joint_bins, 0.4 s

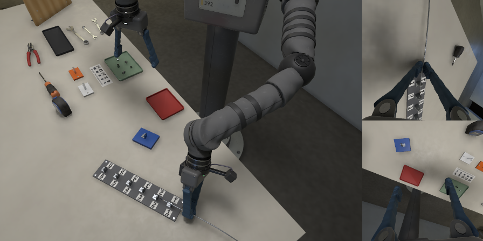R joints 111 45 -96 114 -110 113 -149, 456 -184 236, 0 0 -100, 0 -100 0, 124. L joints 78 15 -88 54 -146 72 -71, 802 141 29, 53 7 -84, 84 -17 52, 1. Camera 1027 207 777, -56 -23 -79, -37 93 0

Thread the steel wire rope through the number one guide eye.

128 128 128 128 128 128 128 255 127 124 129 127 129 127 131 1
